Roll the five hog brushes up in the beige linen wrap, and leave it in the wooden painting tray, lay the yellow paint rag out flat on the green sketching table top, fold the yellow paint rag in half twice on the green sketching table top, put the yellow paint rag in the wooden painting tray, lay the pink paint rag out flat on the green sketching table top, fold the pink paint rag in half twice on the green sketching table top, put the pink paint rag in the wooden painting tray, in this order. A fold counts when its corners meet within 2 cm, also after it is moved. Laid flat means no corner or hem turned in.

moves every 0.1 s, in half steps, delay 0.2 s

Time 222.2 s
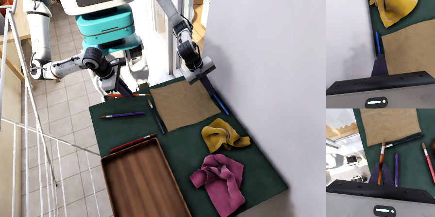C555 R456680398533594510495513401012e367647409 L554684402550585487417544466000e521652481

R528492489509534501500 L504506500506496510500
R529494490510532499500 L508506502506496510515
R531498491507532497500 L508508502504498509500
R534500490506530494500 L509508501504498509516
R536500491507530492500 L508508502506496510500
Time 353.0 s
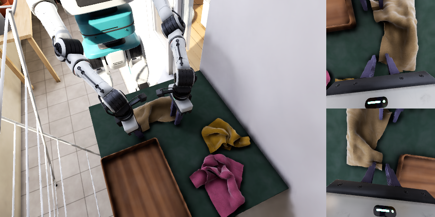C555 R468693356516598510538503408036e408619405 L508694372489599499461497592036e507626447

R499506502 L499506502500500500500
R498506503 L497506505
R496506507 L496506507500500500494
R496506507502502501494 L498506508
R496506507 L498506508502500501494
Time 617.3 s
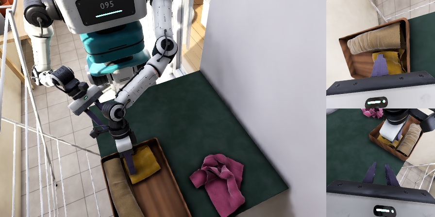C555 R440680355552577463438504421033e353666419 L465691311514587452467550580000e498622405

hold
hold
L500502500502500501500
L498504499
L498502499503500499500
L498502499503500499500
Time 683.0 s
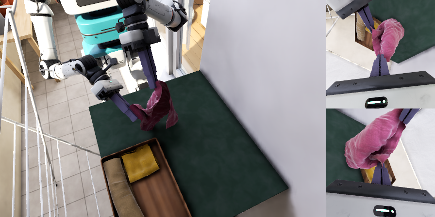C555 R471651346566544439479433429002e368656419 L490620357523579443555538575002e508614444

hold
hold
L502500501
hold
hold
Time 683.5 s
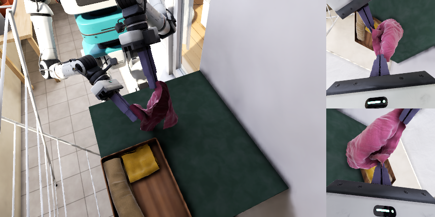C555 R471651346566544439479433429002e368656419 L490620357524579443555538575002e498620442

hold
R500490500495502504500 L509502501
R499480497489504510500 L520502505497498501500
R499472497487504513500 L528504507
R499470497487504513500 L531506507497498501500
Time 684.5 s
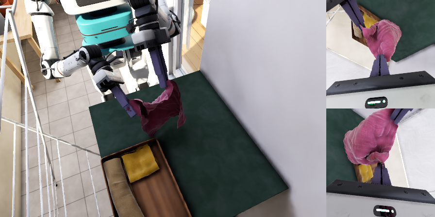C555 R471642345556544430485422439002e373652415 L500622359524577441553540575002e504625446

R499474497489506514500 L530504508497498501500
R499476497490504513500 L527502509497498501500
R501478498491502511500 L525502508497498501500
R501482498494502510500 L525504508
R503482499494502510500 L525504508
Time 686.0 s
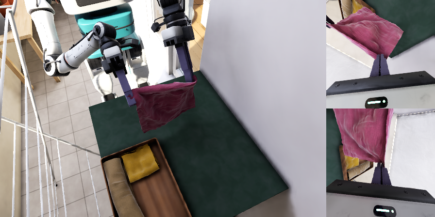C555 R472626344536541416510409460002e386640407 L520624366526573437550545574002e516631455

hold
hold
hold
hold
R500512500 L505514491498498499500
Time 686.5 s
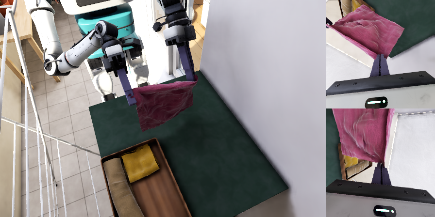C555 R473625344534541415512409461002e387639406 L521624366525573437550546573002e517631456

R502524501501498503500 L507526481496496500500e490518506
R503534502 L509534473496496500500e489522507
R502538504501498503500 L510536471494496499500
R502540504501498503500 L508538475494496499500
R501540503501500503500 L508536479496498500500
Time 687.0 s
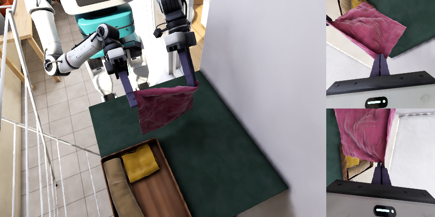C555 R474629344535541416514409461002e386640407 L522628362526572436549547573002e515634457

R499542502501500503500 L506540485497498501500
R497540501502500501500 L506540490
R495538501 L504538493
R495534504503500502500 L504530498
R495528509 L500524507503500499500
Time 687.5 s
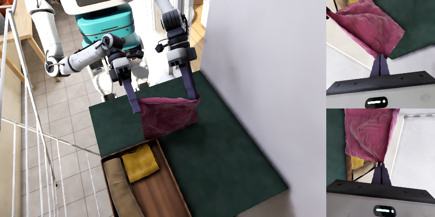C555 R474640345534543416516410461002e384644410 L524639357527570434548550572002e514639460

R494522515504500500500 L495516520
R489516522506500501500 L489512535505502499500
R486512527 L484510546505502499500
R485514529503500502500 L481510552507502500500e498522522
R487516530506500501500 L478512552
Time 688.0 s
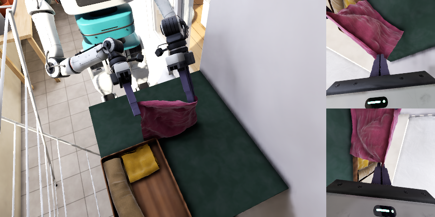C555 R473646348533546418517411458002e383647412 L522645361527571435549548573002e515643464

R485520533508500502500 L479518551507502500500
R485526537507500504500 L481526552507502500500
R485530540507500504500 L479532551507504500500
R484532542508500502500 L478536549
R485530537508500502500 L482534545505504499500
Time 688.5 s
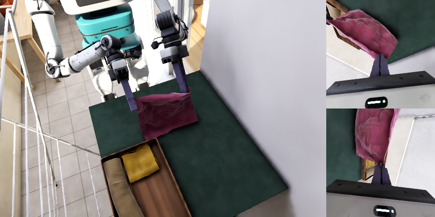C555 R469651357532551420519414453002e380651415 L517649375526574438551544574002e515649471

R487526530507500504500 L486526536507504500500
R493514516 L490514520
R497506505
hold
hold
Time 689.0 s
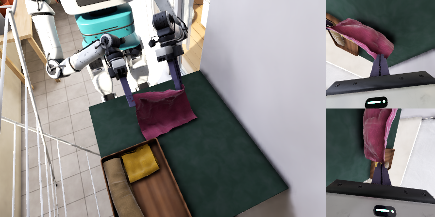C555 R465658366531556423521417448002e377654419 L513656385525576440554541574002e516654479

hold
L500500500
R500500500 L502502501
R495512513503500499500 L496514514501502498500e494512515
R489528531506500501500 L488528532504504498500
R483538541509500505500 L481540544505504499500
R482544545509500505500 L479546551507504500500
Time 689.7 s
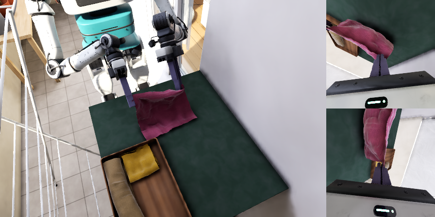C555 R465659366531556423521417448002e377655419 L513657386524577441554540574002e515655480

R480548549510500503500 L480550553507504500500
R480546549510500503500 L480550553505504499500
R481546547510500503500 L479550551507504497500
R480548546510500503500 L480548549508506498500e495516555
R481550544509500505500 L480548549507506500500
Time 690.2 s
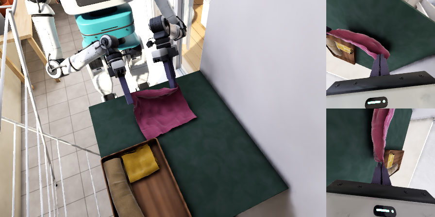C555 R460671379529564429524423441002e372660425 L507670400523579444558535574002e515661494

R482548545507500504500 L480548549505504499500
R483542544508500502500 L482544545505504499500
R484538539510500503500 L484540542505506499500
R485534533510500503500 L486534536505504499500
R487526530505500503500 L488528532504502500500
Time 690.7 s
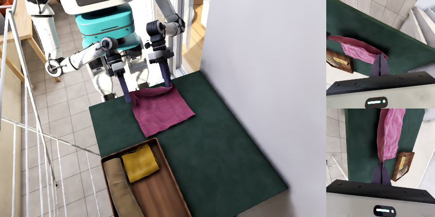C555 R455684392527570434527428436002e366664433 L502683414522582447562530573002e514663509

R489520526503500502500 L490524529504502500500
R490516524505500503500 L490518524503502499500
R494510515 L494510515
hold
hold
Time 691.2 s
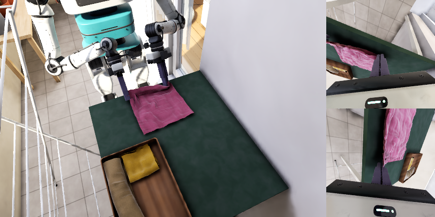C555 R452690399526574437528432432002e364666437 L499690422521584449564528572002e515663518

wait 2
R501498498500500500506 L500500500500500500510
R502496497500500500511 L500500500500500500513
R503494495
R503494495500500500518 L500498500500500500510
R501496494
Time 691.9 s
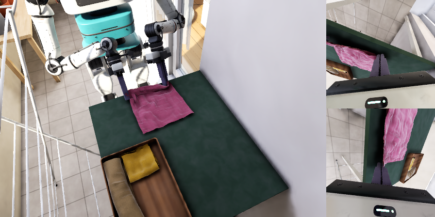C555 R451691400525575438529433431002e364666437 L498691423521584449564528572012e515663519

R500498496
R497500498 L503498502
R494500499 L507498504
R488500497 L510500506e502500508
R483500497 L515500509e503498514
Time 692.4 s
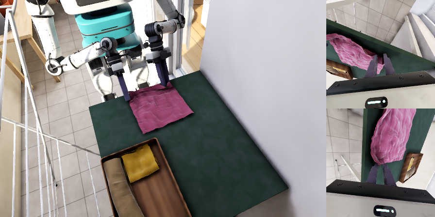C555 R452690399525575438529433431020e364666436 L498690423521584449564528572022e515663519

R480500495 L516498512
R480498495 L518498513
R480500495 L520498510
R480500495 L518498508
R484496495 L518494506
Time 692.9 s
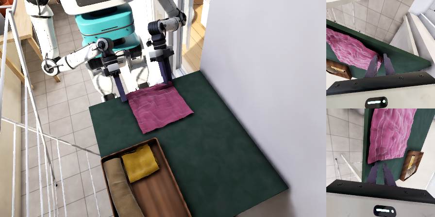C555 R447690398525574438529433431020e360666436 L502690425521584449564528572022e517661523

R487492495502500501500 L517490503
R491484492 L515482498
R493478491503500499500 L513478494
R500476488504500500500 L507474488501496503500
R508472486505500503500 L501470482500490507500
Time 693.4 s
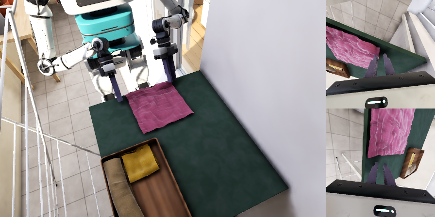C555 R443688396525575439529434431020e356665435 L507687427521584449564528572022e521659525

R516468481505500503500 L501468475502486508500
R517466480505500503500 L498468471502486508500
R517468480505500503500 L497470473501488510500
R515474483505500503500 L499474478501488510500
R508486491 L500486488
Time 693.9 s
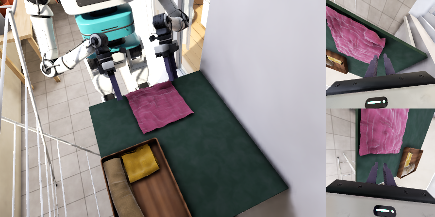C555 R445680392524578442530438428020e363663430 L508679421520585452556530577022e520661512

L499496495e490504489
R500500500
hold
B502500500
B509500500
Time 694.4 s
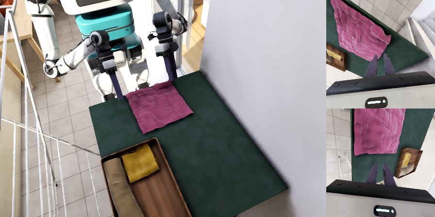C555 R447676390523580444531440426020e368661427 L508676418519587454550532581022e518662506

B519500500
L501502498 B525500500
B519500500
hold
hold
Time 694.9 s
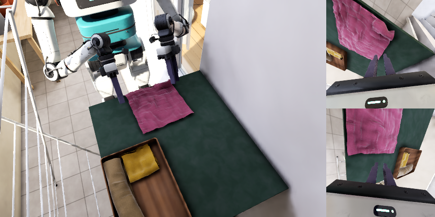C555 R450676383523580444531440426020e370661421 L510676412519586454550532580022e520662500

hold
hold
hold
hold
R508504495507500504500 L502504492501488505500
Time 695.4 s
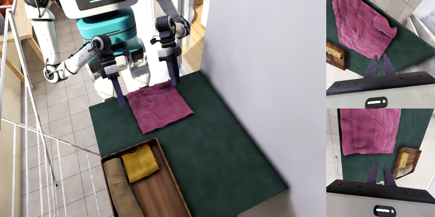C555 R450676382523580444531440426020e371661419 L511676410519587454550532580022e521662498

R517510491513500505500 L507508484502478513500
R522510490516500505500 L511512478502474515500
R525510489516498507500 L509512477502474515500
R526512488516498507500 L508512475502472515500
R528512484515500506500 L509514473502472515500
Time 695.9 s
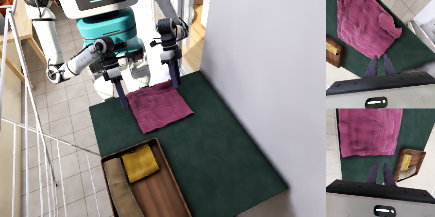C555 R453678380520585451533447422020e376660418 L512677407518589457536534587022e518663494

R528514484515500506500 L512514472503474514500
R528514484515500506500 L512514472503474514500
R528514484516498505500 L510514471501474514500
R527514481516498505500 L510514471502474513500
R528516480516498507500 L512516472506476513500e479494457
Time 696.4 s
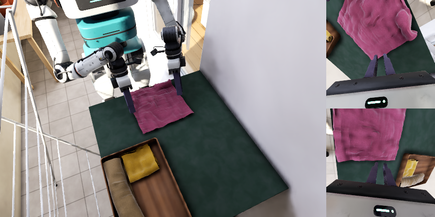C555 R461682376514592465536462415020e387656414 L515681400515592465508535593022e513663484

R529516478516500507500 L512518472512476512500
R529518475515500506500 L514518469514476511500
R529518475515498506500 L512518468514478511500
R529520475516498505500 L511520469514478511500
R526520476516500505500 L512520472514478511500
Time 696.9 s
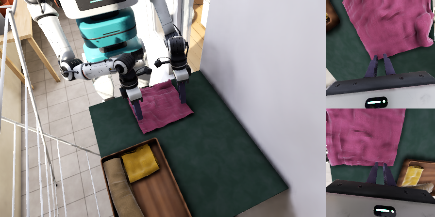C555 R469686370508598480539479411020e399648410 L518686392511596476482526595022e508660472

R518520481515500506500 L508520479513478510500
R512518488515498506500 L504518486513480510500
R505518496510498503500 L502518492509488508500
R502518497503500502500 L502516497505496503500
R501514498502500501500 L501516498502500501500
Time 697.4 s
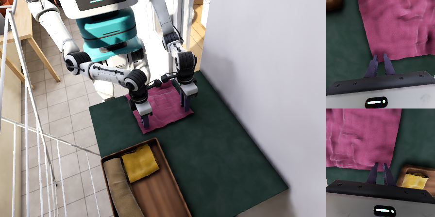C555 R475692365502600496541495409020e410636407 L520691385504600491460510591022e506653459

R499510497 L502510497502500501500
R500506496 L502506497
L501504494502500501500
R502502497 L503502490
R501502494 L505502487
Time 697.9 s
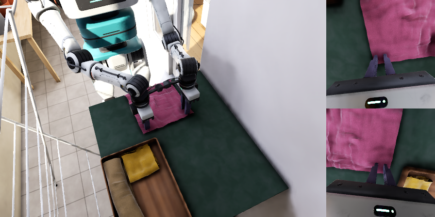C555 R475695364501600498542498409020e412634407 L521694384502600495458505591022e506651457

R502502492 L506502485502500501500
R504502493 L506504485
R503502495 L506502482
R503502495 L506502482
R504502493 L507502484500500500500
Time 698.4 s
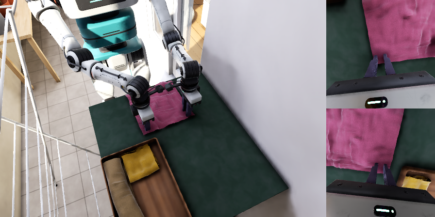C555 R475695363501600498542498409020e413632406 L522695381501600497458503591022e507648454

R504502493 L507502484
R501502494 L507502484500502500500
R501502494 L506502485503502499497
R501502494 L505502487502500501496
R502502497 L504502489500498500508
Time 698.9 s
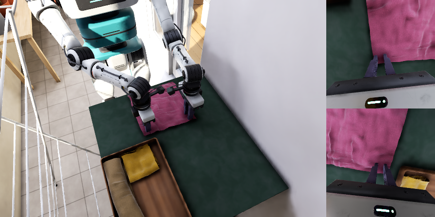C555 R476695362501600498542498409020e415630406 L524695377501600497459503591022e507643450

hold
R501502498
hold
hold
hold
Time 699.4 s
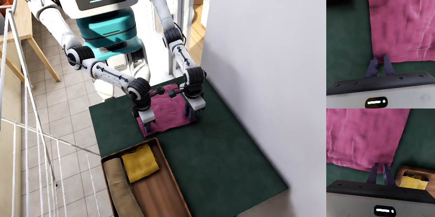C555 R476695361501600498542498409020e415629406 L525695375501600499458502591020e508641448

hold
R501496498 L501496498
R501490498500500500503 L501490498500500500503
R501486498 L501486498
R501484498500502500508 L501484498500502500509
R499484495501502498500 L504484498
R497484489503504499506 L509484496502504501516
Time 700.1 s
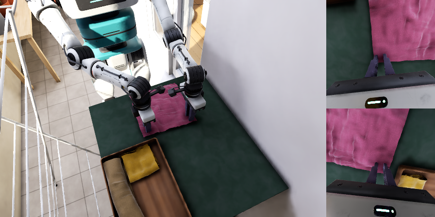C555 R477693360501600498541498409020e415628406 L525693374501600499458502591020e508640447

R494484483503504499500 L513484494502504501500
R495484481503504499506 L517484491502504501506
R493486480501504498500 L516486493502504501500
R496488484501504498500 L513488494502504501500
L509494496
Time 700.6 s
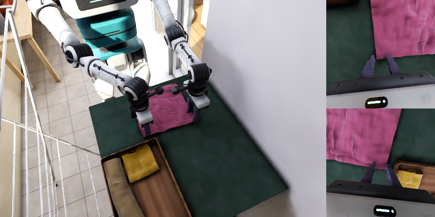C555 R476688357501600500538500408039e416624404 L528688373500600500462500592042e509636445

L504498498500502500500
L500500500
R501500498
hold
hold
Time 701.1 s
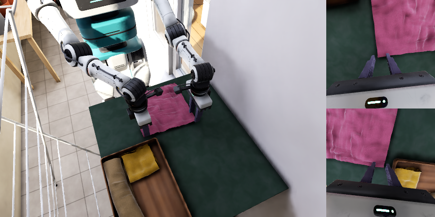C555 R475687355502600501537500407039e416622403 L530687372500600501464499593042e510632443

hold
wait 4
R497512498 L500512500
R496524495 L499524497
R496530495 L498530496
R499526497 L500526496
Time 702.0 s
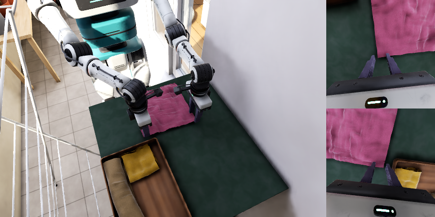C555 R475689355502600501537500407039e416622403 L529689372500600501463499593042e510633443

R500520500 L501520498
R500514500 L500514500
R500512500 L500510500
R500508500 L500508500
hold
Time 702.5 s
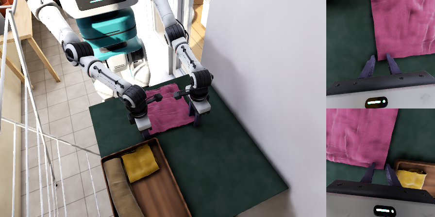C555 R474695354502600501537500407039e417622403 L529695372500600501463499593042e510633443

hold
R500504500500502500496 L500504500500500500496
hold
hold
hold
hold
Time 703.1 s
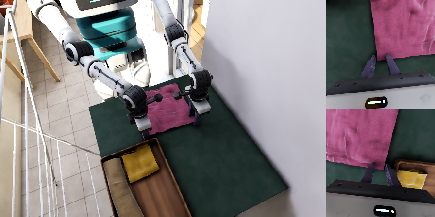C555 R474695354502600500536500407039e417622404 L529695372500600501464499593038e510633443

hold
R500504500500500500496 L499504502500500500495
R499504502
R501504503500500500495 L498504503500500500496
R500504504 L499504506
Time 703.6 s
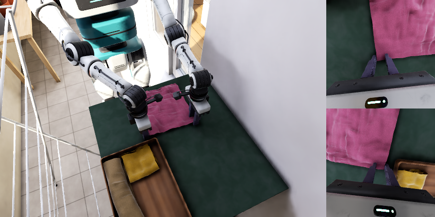C555 R474695354502600501536500407031e417622404 L529695372500600500464500593033e510634443

R499504506500500500497 L498504508500500500495
R496504507 L498504508
R496504507500500500496 L498504508500500500496
R496504507 L498504508
R497504505502500501496 L498504508500500500496
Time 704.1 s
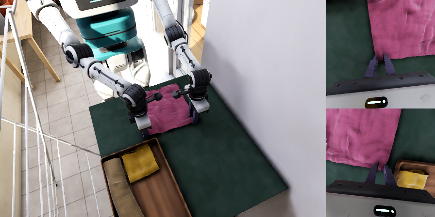C555 R474695356502600500536500407019e416624404 L529695373500600500464500593020e509636445

R497504505 L498504508
R498504503 L499504506
hold
R497504501 L498504503502500501500
R497504501500500500497 L499504502502500501496
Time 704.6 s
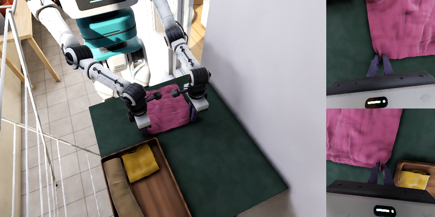C555 R474695357502600501537500407015e415627404 L528695374500600500464500593016e510638447

L499504502
L499504502
R497504501
hold
hold
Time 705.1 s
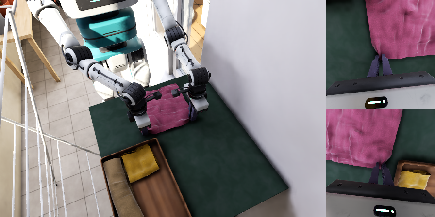C555 R474695357502600501537500407012e414627404 L528695375500600500464500593012e510638447

R499504502500500500494 L499504502500500500494
R499504502500500500494 L499504502500500500494
R497504501500500500494 L499504502500500500494
hold
hold
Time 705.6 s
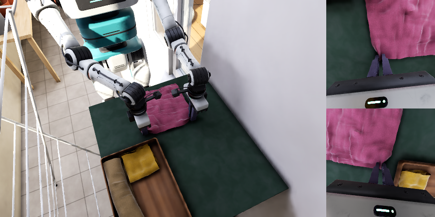C555 R473695357502600500537500407012e414628404 L528695375500600500464500593012e510638447

hold
hold
hold
hold
L500504500502500501500
